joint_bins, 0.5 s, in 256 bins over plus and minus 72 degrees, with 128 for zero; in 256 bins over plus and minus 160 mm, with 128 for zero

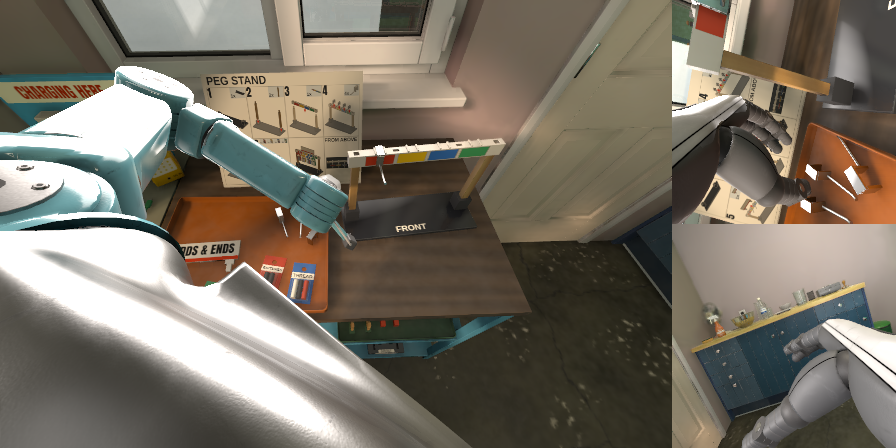R joints -53 13 28 109 40 23 62, 233 -493 100, 93 16 -34, 25 -93 25, 96, tips 15 -12 123, 21 106 124, 4 106 125. L joints 73 56 -104 132 20 -104 88, 379 319 118, -7 45 -89, -97 -26 -5, 46, tips 15 -17 124, 21 -77 125, 4 -77 125. Torso joints 357. Base. Head 38 55. Camera 108 44 602, 45 35 -82, 62 -79 0

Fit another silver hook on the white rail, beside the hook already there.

128 128 128 127 128 128 128 255 128 128 128 128 128 128 128 128 128 119 110 115 115 119 120 125 121 128 128 128 128 128 128 128 128 128 129 128 128 128 128 128
